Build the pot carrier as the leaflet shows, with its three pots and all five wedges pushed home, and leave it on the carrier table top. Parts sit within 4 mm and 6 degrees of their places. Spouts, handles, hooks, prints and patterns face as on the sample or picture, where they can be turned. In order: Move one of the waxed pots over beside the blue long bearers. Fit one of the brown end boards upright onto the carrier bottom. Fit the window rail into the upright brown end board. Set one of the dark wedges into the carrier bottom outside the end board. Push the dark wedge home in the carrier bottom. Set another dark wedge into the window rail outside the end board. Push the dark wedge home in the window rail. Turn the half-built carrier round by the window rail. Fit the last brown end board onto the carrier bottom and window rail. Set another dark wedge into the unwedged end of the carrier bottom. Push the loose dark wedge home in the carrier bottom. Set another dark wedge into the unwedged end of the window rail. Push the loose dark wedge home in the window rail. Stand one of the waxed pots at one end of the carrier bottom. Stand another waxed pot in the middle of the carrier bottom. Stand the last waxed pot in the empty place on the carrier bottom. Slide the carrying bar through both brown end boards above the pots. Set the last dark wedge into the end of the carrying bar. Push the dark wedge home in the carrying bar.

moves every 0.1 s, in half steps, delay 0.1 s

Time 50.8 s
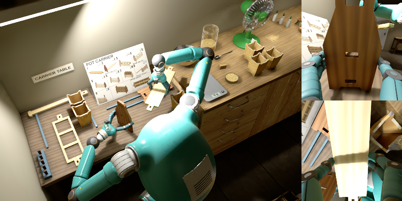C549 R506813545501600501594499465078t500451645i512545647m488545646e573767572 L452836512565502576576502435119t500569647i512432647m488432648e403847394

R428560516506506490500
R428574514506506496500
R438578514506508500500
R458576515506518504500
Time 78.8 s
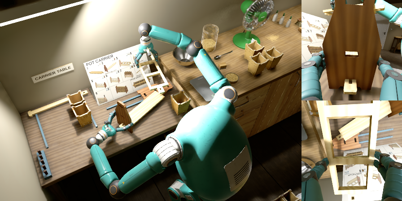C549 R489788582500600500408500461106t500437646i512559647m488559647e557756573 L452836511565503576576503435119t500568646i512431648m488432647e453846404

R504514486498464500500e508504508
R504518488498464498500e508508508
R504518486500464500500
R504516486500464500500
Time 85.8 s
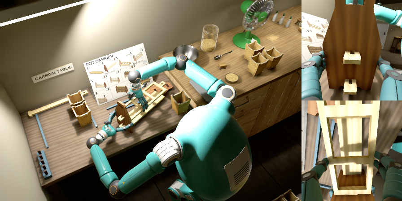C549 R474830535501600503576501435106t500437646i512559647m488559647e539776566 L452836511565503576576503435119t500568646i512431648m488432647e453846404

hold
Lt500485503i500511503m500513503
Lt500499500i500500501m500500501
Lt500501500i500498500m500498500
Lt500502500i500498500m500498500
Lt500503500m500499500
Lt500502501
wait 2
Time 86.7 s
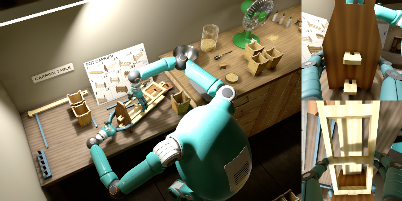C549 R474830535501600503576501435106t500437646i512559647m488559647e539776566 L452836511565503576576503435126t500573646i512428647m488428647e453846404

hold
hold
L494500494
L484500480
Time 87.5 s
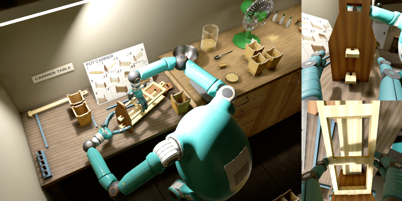C549 R474830535501600503576501435106t500437646i512559647m488559647e539776566 L447836505565503576576503435126t500574646i512428647m488427647e453845402

hold
hold
L496502484498490504500t500492500i500508500m500508500
L489506464496478506500t500488500i500512500m500512500
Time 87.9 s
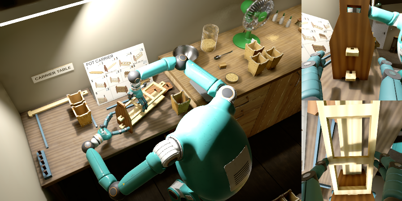C549 R474830535501600503576501435106t500437646i512559647m488559647e539776566 L446836505565503576576503435126t500574646i512427647m488426647e453844402

L481510448496466510500t500489500i500512500
L475516441498456512500t500491499i500511499m500510499
L470518437498450514500t500493500i500511500m500510500
R500500500 L468516437498448514500t500494500i500511500m500511500
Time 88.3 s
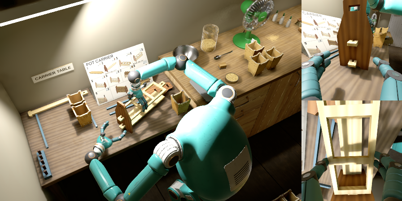C549 R474830535501600503576501435106t500437646i512559647m488559647e539776566 L441839493541509591591509459101t500560646i512443647m488441647e462843385

L465514441500448514500t500494500i500512500m500511500e582496428
L463514445502448512500t500494500i500512500m500511500e581500442
L461514447504448512500t500493500i500512500m500511500e579506456
L459512451504448510500t500492500i500512500m500511500e575508466
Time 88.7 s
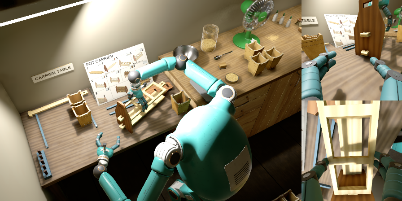C549 R474830535501600503576501435106t500437646i512559647m488559647e539776566 L432842481501511599598518497081t500553646i512456647m488454647e480842369

L457508455506446508500t500491500i500512500m500512500e567506474
L457508459506446508500t500491500i500512500m500512500
L455508461506446506500t500491500i500512500m500512500
L453506465508446506500t500490500i500512500m500513500
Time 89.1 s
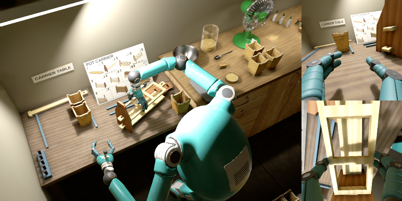C549 R474830535501600503576501435106t500437646i512559647m488559647e539776566 L421844471462505592590524536057t500543646i512470647m488468647e494843363

L451502467510446504500t500488500i500505500m500511500e469444477
L449500469512446502500t500488500i500505500m500506500e450444485
L445502471510446500500t500487500m500504500e448472505
L445502473510446498500t500497499i500503499m500503499e457508523
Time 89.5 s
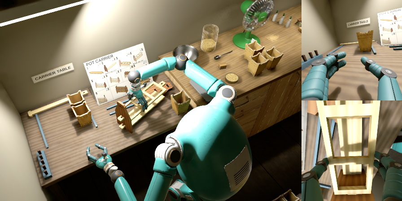C549 R474830535501600503576501435106t500437646i512559647m488559647e539776566 L410844464429497571569521570034t500529646i512479647m488479647e490834358

L445500477510446496500t500490497i500510497m500510497e461532537
L443498479512446496500t500497499i500502499m500502499e461548549
L442498481512446494500t500489497i500506498m500506498e468564565
L442498485510448490500t500500501i500496501m500496501e472574579
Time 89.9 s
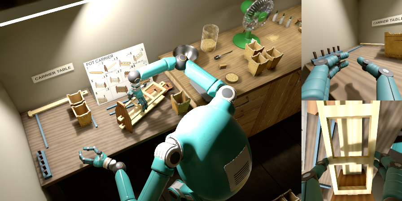C549 R474830535501600503576501435106t500437646i512559647m488559647e539776566 L397843458407494537536512592019t500521644i512485645m488485645e481839366

L442496487510448490500t500498500i500500501m500500501e466568591
L440498488510448488500t500503502i500496502m500495502
L438498490510448488500t500501501i500497501m500497501
L438500490508448486500
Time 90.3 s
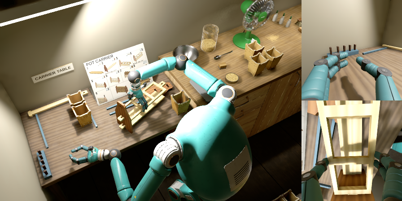C549 R474830535501600503576501435106t500437646i512559647m488559647e539776566 L384843454400501499499503600020t500520645i512483646m488482647e474853384

L440502490506450486500
L442502489506454488500
L446506489504460490500
L450508487504466492500
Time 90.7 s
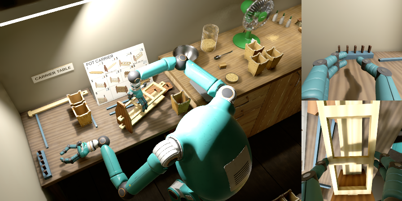C549 R474830535501600503576501435106t500437646i512559647m488559647e539776566 L371844451408512464463500593022t500520645i512481647m488481647e464858408

L456512485502478496500e471484543
L460516481500488498500
L468516481
L476512487
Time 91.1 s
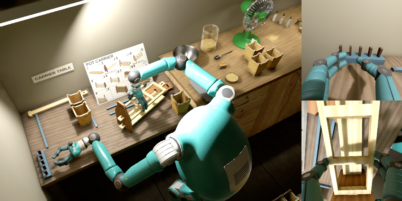C549 R474830535501600503576501435106t500437646i512559647m488559647e539776566 L362847447415515450450500586022t500520645i512481647m488481647e457855419

L488506492
hold
hold
hold
L490498492
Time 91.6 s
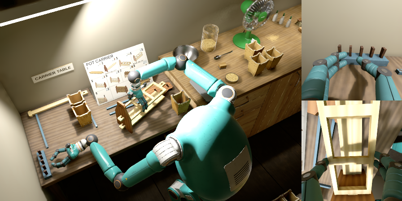C549 R474830535501600503576501435106t500437646i512559647m488559647e539776566 L359848446414515451450500587022t500520645i512481647m488481647e457855418

L478498483500502500500
L473498479
L475500479500502500500
L478502483
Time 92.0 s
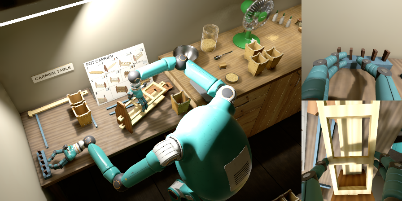C549 R474830535501600503576501435106t500437646i512559647m488559647e539776566 L356848443414515451451500587022t500520645i512481647m488481647e456854417

L478504485
L482502488
L486502492
Rt500536499i500469500 L492502496
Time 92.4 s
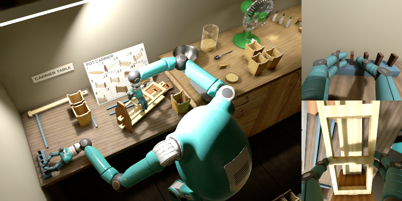C549 R474830535501600503576501435106t500437646i512559647m488559647e539776566 L351848439414515452451500587022t500520645i512481647m488481647e455852416

hold
hold
Lt500496500i500504500m500505500
Li500505500
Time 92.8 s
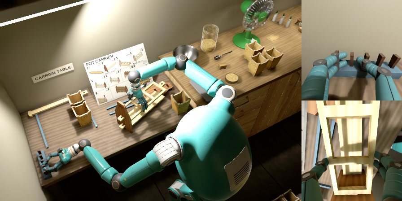C549 R474830535501600503576501435106t500437645i512559647m488559647e539776566 L350848439414515452451500587022t500520645i512481646m488481647e454852417

Lt500496500m500506500
Lt500496500i500505500m500506500
Lt500496500i500505500m500506500
Lt500496500i500505500m500506500
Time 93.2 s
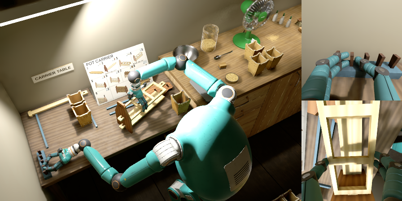C549 R474830535501600503576501435106t500437645i512559647m488559647e539776566 L350848439414515452451500587011t500515645i512487647m488488647e454852417

Lt500496500i500505500m500506500
Lt500501500i500505500m500501499
Lt500499500i500501500m500503499
Lt500488495i500508496m500511495
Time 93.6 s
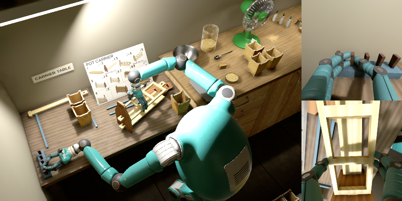C549 R474830535501600503576501435106t500437645i512559647m488559647e539776566 L350848439414515452451500587006t500514646i512491647m488490647e455852416

Lt500476488i500515492m500519491
Lt500470481i500522487m500526486
Lt500471482i500522488
hold
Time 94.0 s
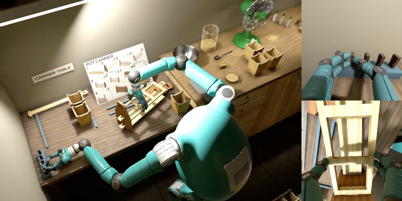C549 R474830535501600503576501435106t500437645i512559647m488559647e539776566 L350848439414515452451500587001t500510645i512492646m488492647e455852416

hold
L500484502
L500470502e490488494
L500464502
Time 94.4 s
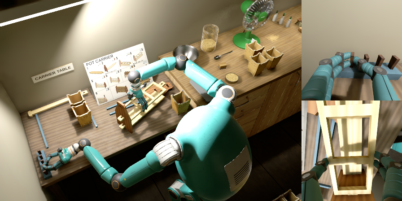C549 R474830535501600503576501435106t500437645i512559647m488559647e539776566 L350846439414515452451500587001t500510644i512492646m488491647e454852417

L502464502500502500500
L508460504500512502500
L520462507502524504500
L544470517502536510500
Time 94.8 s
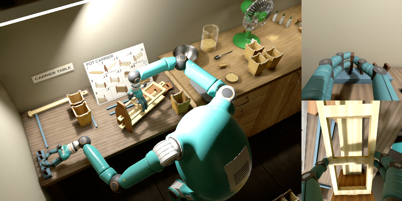C549 R473830535501600503576501435106t500437645i512559647m488559647e539776566 L351838440411514457457500590001t500510644i512492646m488492647e453849414

L569484526502544516500e554514407
L587496534502550518500e567512398
L595502536500552520500e574506402
L595508536498552518500
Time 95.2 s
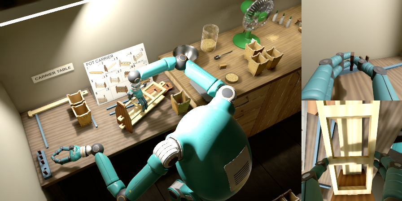C549 R474830535501600503576501435106t500436645i512559647m488559647e539776566 L367835447401504490490496599001t500510644i512492646m488492647e463852395

L593510536498552518500
L591510536496552516500
L589510534494554514500
L583506532494554512500
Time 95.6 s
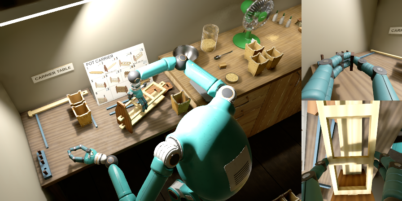C549 R474830535501600503576501435106t500436645i512559647m488559647e539776566 L387836456405492529529500596001t500510644i512492646m488492647e479850377

L579506532492554508500
L573504532492554506500
L567502532492556504500
L563500532490556502500
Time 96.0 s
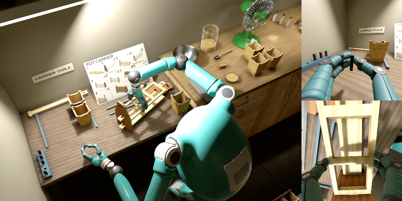C549 R474830535501600503576501435106t500436645i512559647m488559647e539776566 L404837464425490565564507576001t500510644i512492646m488492647e490845365

L559500533490556502500
L555498535492556500500
L551496535492554496500
L545494535492554494500
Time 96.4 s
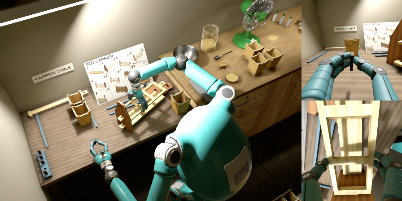C549 R474830535501600503576501435106t500436645i512559647m488559647e539776566 L418838472457495590589512543001t500510644i512492646m488492647e494843363

L541494535492556494500e442478509
L539492537492556494500
L535492539492556492500
L531492541494554490500
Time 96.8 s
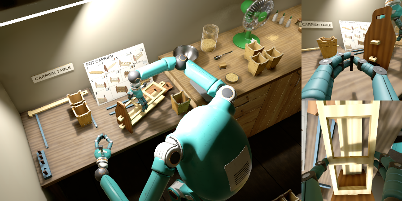C549 R474830535501600503576501435106t500436645i512559647m488559647e539776566 L428837480497503600600509503001t500510644i512492646m488492647e482839365

L529492543494554490500
L525494543494552492500e424504568
L523496545494550492500
L521500545496544492500
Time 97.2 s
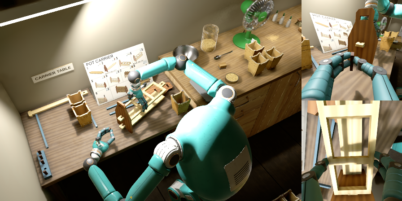C549 R474830535501600503576501435106t500436645i512559647m488559647e539776566 L434836489536507593593502464001t500510644i512492646m488492647e465838377

L521500543498536494500
L523506539498526498500
L525510537498518500500
L523512531
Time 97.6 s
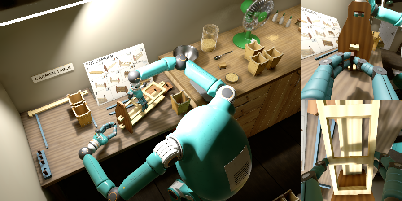C549 R474830535501600503576501435106t500436645i512559647m488559647e539776566 L440836498558507581582498442001t500510644i512492646m488492647e454838391

L519510524500502500500
L512506512
hold
hold
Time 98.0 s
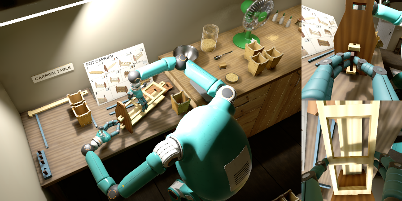C549 R474830535501600503576501435106t500436645i512559647m488559647e539776566 L443838502560507580580498440001t500510644i512492646m488492647e453840396

hold
L502506510492500488500
L506512520483500478500
L511512524483500478500
L511508524488500482500e490494510
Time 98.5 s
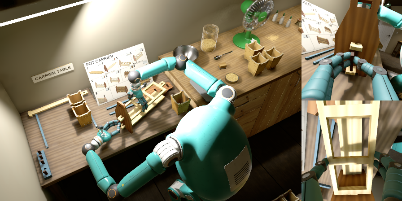C549 R474830535501600503576501435106t500436645i512559647m488559647e539776566 L444840504560507580580488441001t500510644i512492646m488492647e452840397

L510504520492500488500
L508504514494500494500
L506504510
L504506504
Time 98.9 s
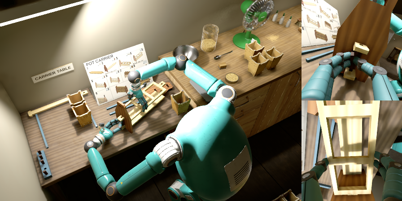C549 R474830535501600503576501435106t500436645i512559647m488559647e539777566 L446841508561507579578476442001t500510644i512492646m488492647e451840399

L502506502
L500506500
L500506500
hold
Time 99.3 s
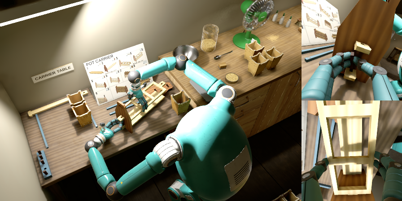C549 R474830535501600503576501435106t500436645i512559647m488559647e539776566 L447842509561507579578476442001t500510644i512492646m488492647e451840399

hold
L500502500
L500500502
L498500502t500473484i500523488
L496500502
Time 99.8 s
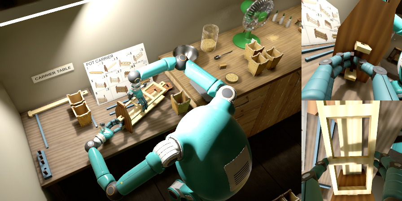C549 R474830535501600503576501435106t500436645i512559647m488559647e539777566 L447842509561507579578476442001t500510644i512492646m488492647e451840400

L498500502502500504500
L500500502504500508500
L504502498510500514500
L508504494514500520500
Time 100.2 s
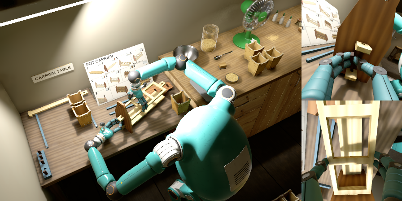C549 R474830535501600503576501435106t500436645i512559647m488559647e539777566 L446842510561508579578479442001t500510644i512492646m488492647e451840400

L510506494515500522500
L510510494512500520500
L508512496508500516500
L508514496502500512500
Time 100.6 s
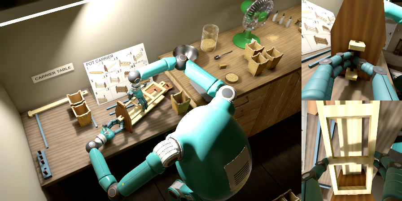C549 R474830535501600503576501435106t500436645i512559647m488559647e539777566 L448842508559508580580496441001t500510644i512492646m488492647e453843399

L506516498
L504518500496500504500
L502518502
hold
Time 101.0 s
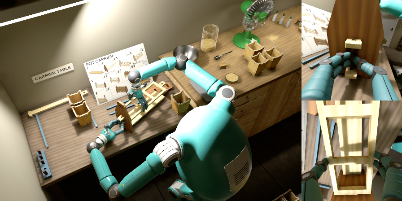C549 R474830535501600503576501435106t500436645i512559647m488559647e539777566 L448843508559510580581502441001t500510644i512492646m488492647e454843398

hold
L502520500
L502524500
L502528500
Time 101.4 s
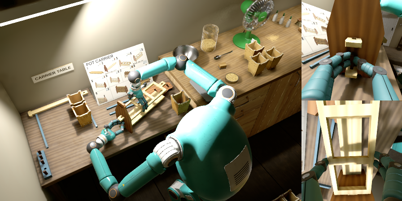C549 R474830535501600503576501435106t500436645i512559647m488559647e539777566 L448843508559510580581503441001t500510644i512492646m488492647e454843398

L502528500
L502526500
L502526500t500472483
hold
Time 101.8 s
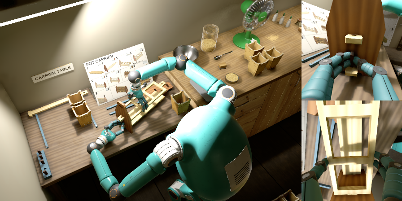C549 R474830535501600503576501435106t500436645i512559647m488559647e539777566 L448845508559510580581503441001t500510644i512492646m488492647e454844398

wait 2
L500508500498500500500t500485493i500512495m500513494
L500500498500500500500t500501500i500501500m500501500
L498498498504502500500t500501500i500499500m500499500
L498496498506502498500t500502500i500498500m500498500
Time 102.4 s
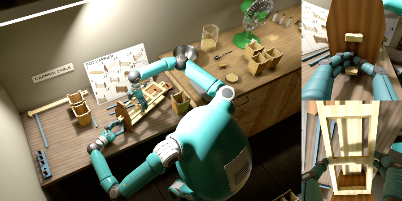C549 R474830535501600503576501435106t500436645i512559647m488559647e539777566 L448846508559510580581503441004t500512645i512490647m488491648e455844398

L498490498504502498500t500503499i500497499m500497499
L498484500t500506499i500493499m500491499
L498472502t500507501m500493500
L498466502t500503501i500495500m500495500e488478496
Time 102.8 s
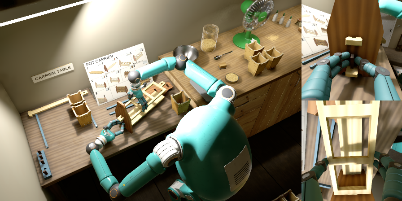C549 R474830535501600503576501435106t500436645i512559647m488559647e539776566 L448843508560507580580504440014t500516644i512486646m488486647e454845399

L494474504e488482500
Rt500537500i500471500m500470500 L492488508
L488498510
L486498510
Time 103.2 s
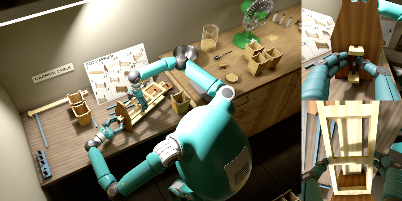C549 R474830535501600503576501435106t500436645i512559647m488559647e539776566 L447838509560507580580504440019t500518645i512483646m488483647e452842399

L492506508
L498514504
L500518502
L500518500
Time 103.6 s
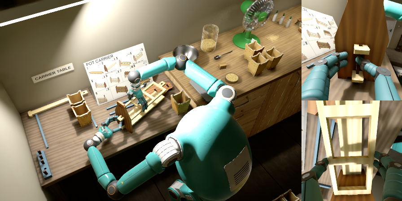C549 R474830535501600503576501435106t500436645i512559647m488559647e539776566 L445840510560507580580504440019t500518645i512483646m488483647e452842402

L500522500
L500530500
L498534498t500501501
L498534498
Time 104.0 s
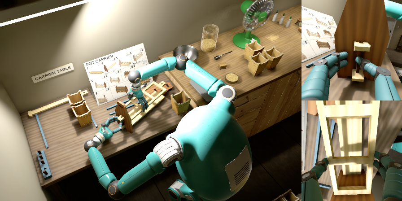C549 R474830535501600503576501435106t500436645i512559647m488559647e539776566 L445842511560506580580503440019t500518645i512483646m488483647e452844403

L498530500
L500528500
hold
hold
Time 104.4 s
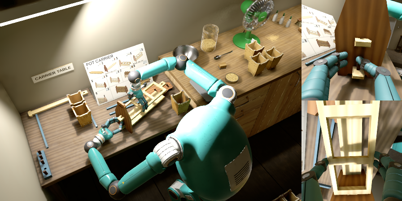C549 R474830535501600503576501435106t500436645i512559647m488559647e539776566 L445843510560505580580503440019t500519646i512483646m488483647e453845403

L494504488t500502500i500498501m500498500
L481486472496498504500
L459480445498490504500t500502499
L440482421500480504500
L438492420500464506500e534478417
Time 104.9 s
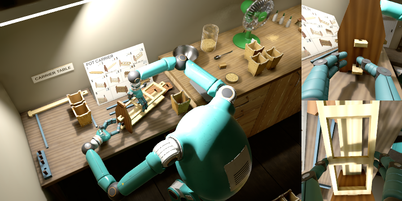C549 R473830535501600503576501435106t500436645i512559647m488559647e539776566 L440841505557508582582503442023t500521646i512481647m488481647e453842398

L444496429502452508500t500499500e552484409
L450498437502446510500
L455498441502446510500
L459500445504446508500
